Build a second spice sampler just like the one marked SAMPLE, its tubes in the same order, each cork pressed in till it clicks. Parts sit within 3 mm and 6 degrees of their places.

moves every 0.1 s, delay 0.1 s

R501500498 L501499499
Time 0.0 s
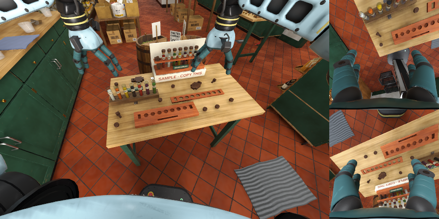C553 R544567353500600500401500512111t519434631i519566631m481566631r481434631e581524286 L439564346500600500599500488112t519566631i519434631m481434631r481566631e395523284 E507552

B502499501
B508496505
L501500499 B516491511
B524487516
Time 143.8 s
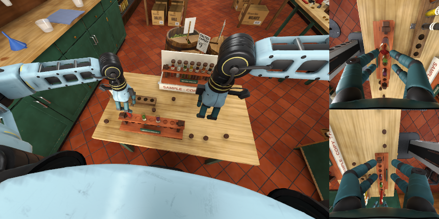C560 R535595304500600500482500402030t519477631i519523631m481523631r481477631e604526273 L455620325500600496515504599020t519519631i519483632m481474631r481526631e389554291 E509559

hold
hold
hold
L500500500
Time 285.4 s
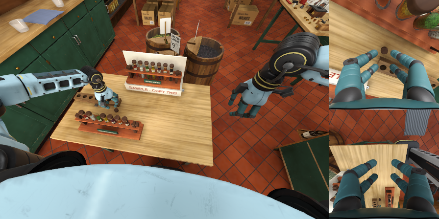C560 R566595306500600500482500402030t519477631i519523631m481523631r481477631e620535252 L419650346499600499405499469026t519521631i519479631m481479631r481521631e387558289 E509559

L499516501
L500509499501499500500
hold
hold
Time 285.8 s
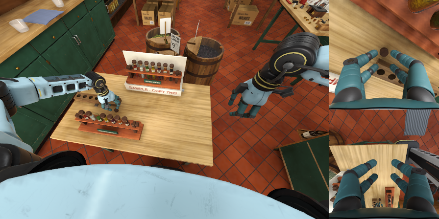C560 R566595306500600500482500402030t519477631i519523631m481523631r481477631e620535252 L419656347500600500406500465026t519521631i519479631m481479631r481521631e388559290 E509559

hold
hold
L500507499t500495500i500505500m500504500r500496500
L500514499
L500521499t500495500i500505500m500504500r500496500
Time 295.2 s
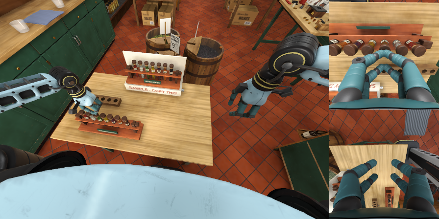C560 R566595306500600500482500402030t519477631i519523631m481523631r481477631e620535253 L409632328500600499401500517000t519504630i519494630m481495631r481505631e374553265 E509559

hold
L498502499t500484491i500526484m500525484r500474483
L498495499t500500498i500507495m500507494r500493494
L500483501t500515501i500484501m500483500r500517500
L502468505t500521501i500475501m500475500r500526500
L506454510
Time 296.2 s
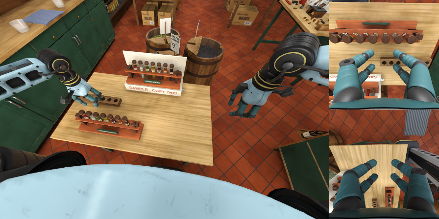C560 R566595306500600500482500402030t519477631i519523631m481523631r481477631e620535252 L411616332500600500401500516042t519529631i519470631m481470631r481530631e375551265 E509559

L512451522
L509463515
L506478508
hold
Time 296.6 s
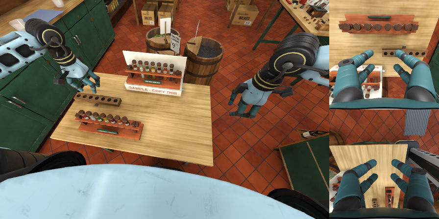C560 R566595306500600500482500402030t519477631i519523631m481523631r481477631e620535252 L415600339500600500401500517045t519530631i519470631m481470631r481531631e377549272 E509559

hold
hold
hold
hold
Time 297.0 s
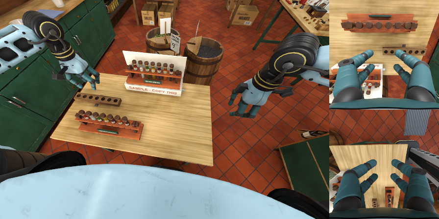C560 R566595306500600500482500402030t519477631i519523631m481523631r481477631e620535252 L415598340500600500401500517045t519530631i519470631m481470631r481531631e378549274 E509559

hold
hold
hold
hold
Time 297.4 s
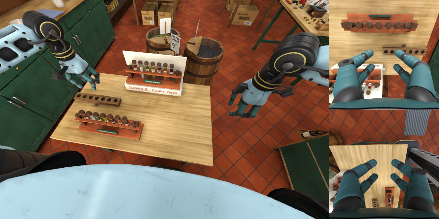C560 R566595306500600500482500402030t519477631i519523631m481523631r481477631e620535252 L415598340500600500401500517045t519530631i519470631m481470631r481531631e378549274 E509559

hold
hold
hold
hold
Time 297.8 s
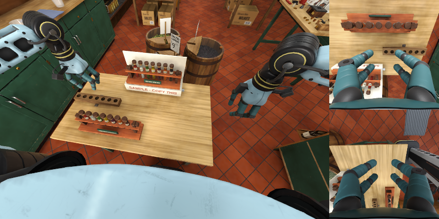C560 R566595306500600500482500402030t519477631i519523631m481523631r481477631e620535252 L415598340500600500401500517045t519530631i519470631m481470631r481531631e378549274 E509559

done
